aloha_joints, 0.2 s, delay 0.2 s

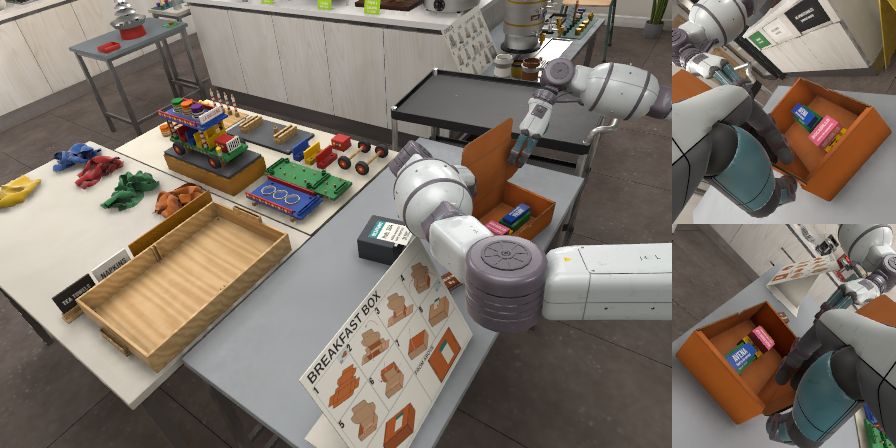R joints 95 21 -58 65 105 -82 -83, 835 14 160, 12 24 -96, -44 88 16, 39, tips 20 25 153, 30 81 155, 6 87 155. L joints 112 58 -92 81 134 -64 -90, 779 313 159, 19 -17 -97, 10 98 -16, 18, tips 21 -41 150, 30 -74 151, 6 -86 154. Torso joints 438. Base. Camera 29 1009 959, 70 -31 -64, -49 -87 -11
[1.952, 1.020, -1.602, 1.416, 2.331, -1.112, -1.566, 0.16, 0.021, -0.041, 0.150, 0.030, -0.074, 0.151, 0.006, -0.086, 0.154, 1.667, 0.373, -1.010, 1.140, 1.834, -1.433, -1.453, 0.32, 0.020, 0.025, 0.153, 0.030, 0.081, 0.155, 0.006, 0.087, 0.155, 0.438, 0.000, 0.000, 0.000]

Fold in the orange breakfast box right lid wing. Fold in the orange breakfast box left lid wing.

[1.969, 1.146, -1.660, 1.716, 2.082, -0.717, -1.325, 0.00, 0.023, -0.056, 0.147, 0.030, -0.065, 0.150, 0.006, -0.070, 0.150, 1.567, 0.506, -1.018, 1.490, 1.624, -1.119, -1.215, 0.00, 0.024, 0.055, 0.146, 0.030, 0.063, 0.148, 0.006, 0.075, 0.151, 0.440, 0.000, 0.000, 0.000]
